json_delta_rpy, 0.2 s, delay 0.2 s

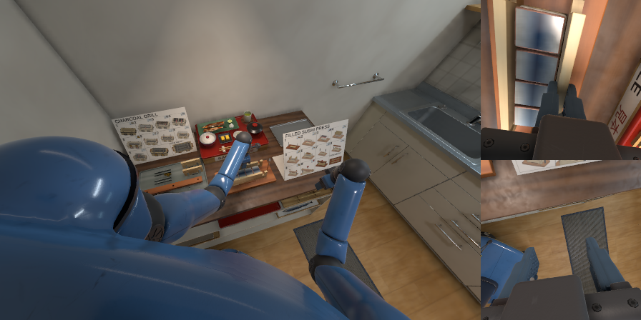R 550 -179 1070, 30 2 -95, 63 -76 18, 64. L 587 230 920, 1 1 -100, 76 66 1, 11. Base. Head 24 54. Camera 97 30 1703, 54 24 -81, 41 -91 0

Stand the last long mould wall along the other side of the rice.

{"left": {"position": {"x": 0.5, "y": 0.0, "z": -5.0}, "grip": 0.00}}
